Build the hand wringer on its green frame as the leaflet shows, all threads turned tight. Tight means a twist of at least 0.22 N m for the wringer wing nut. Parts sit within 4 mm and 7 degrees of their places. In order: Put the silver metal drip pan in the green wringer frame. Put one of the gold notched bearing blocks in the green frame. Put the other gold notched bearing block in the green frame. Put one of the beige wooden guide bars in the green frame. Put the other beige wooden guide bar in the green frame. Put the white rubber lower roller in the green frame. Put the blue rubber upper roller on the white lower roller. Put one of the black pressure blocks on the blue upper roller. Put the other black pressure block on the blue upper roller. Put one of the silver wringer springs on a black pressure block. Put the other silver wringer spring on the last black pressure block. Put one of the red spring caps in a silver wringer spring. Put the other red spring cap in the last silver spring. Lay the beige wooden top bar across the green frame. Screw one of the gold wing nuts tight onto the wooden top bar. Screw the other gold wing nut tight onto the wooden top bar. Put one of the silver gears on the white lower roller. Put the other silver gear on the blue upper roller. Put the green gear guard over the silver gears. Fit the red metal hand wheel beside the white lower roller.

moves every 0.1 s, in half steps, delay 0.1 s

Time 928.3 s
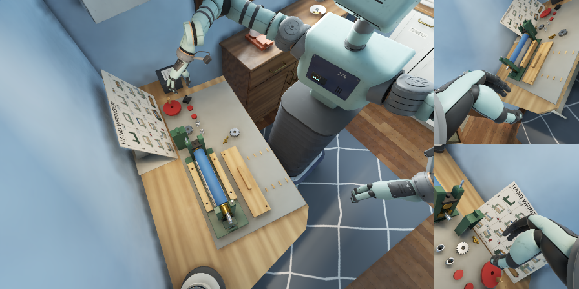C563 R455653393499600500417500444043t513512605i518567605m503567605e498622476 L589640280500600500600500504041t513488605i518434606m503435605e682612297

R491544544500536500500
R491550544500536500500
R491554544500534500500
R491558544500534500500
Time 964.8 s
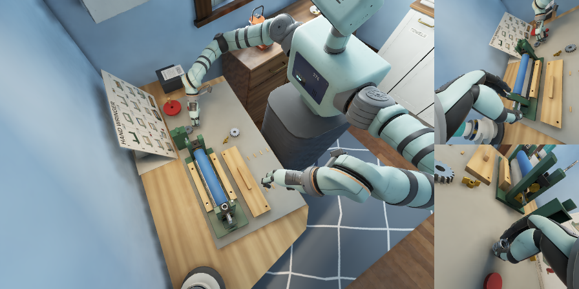C563 R463708388501600500491500400015t513525604i517554606m504552605e495670477 L534640288500600500596500473041t513488605i518434606m503435605e628612277

R503458501t501508498i500494498
R501462502t501509498
R501478502
hold
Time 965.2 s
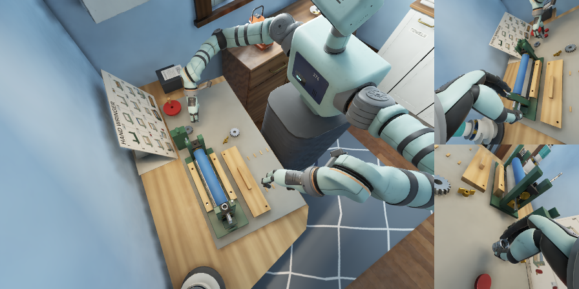C563 R463699388501600500491500400015t513525605i518553605m504552605e494665477 L534640288500600500596500473041t513488605i518434606m503435605e628612277

hold
Ri499493498
R502498499t501510497
R504472486500496500500
R503444473500490500500i500493498
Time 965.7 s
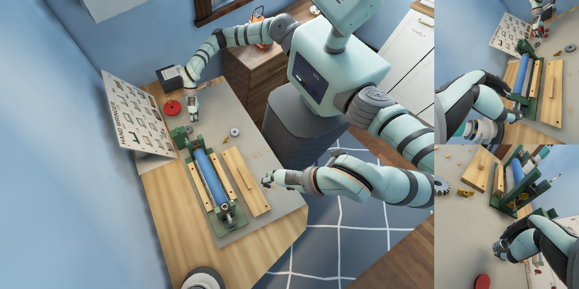C563 R463699388501600500491500400015t513525605i517553605m504552605e493664477 L534640288500600500596500473041t513488605i518434606m503435605e628612277

R504428463500486500500
R504420459500486500500
R504414459500486500500
R506414458499484498500
